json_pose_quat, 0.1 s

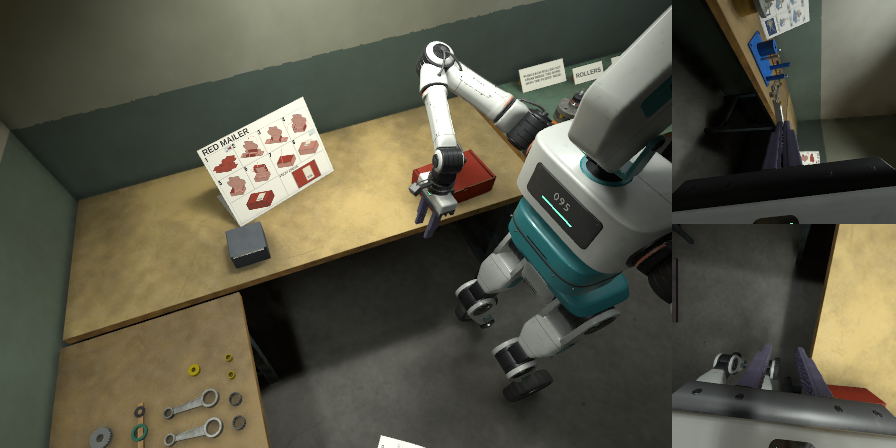R 352 -205 951, 14 0 -99, -1 -100 0, 45. L 638 339 977, 77 -61 -21, 16 -13 98, 0. Base. Camera 767 366 1895, -15 -58 -80, -94 34 -7
{"right": {"position": [0.352, -0.205, 0.951], "rotation": [0.001, -0.998, 0.003, -0.069], "gripper": 0.045}, "left": {"position": [0.638, 0.339, 0.977], "rotation": [0.566, 0.699, 0.340, 0.274], "gripper": 0.000}, "base": [0.000, 0.000, 0.000]}

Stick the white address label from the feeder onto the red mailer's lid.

{"right": {"rotation": [0.000, -0.998, 0.003, -0.069]}, "left": {"position": [0.638, 0.340, 0.977], "rotation": [0.565, 0.699, 0.340, 0.274]}, "base": [-0.059, 0.002, -0.095]}
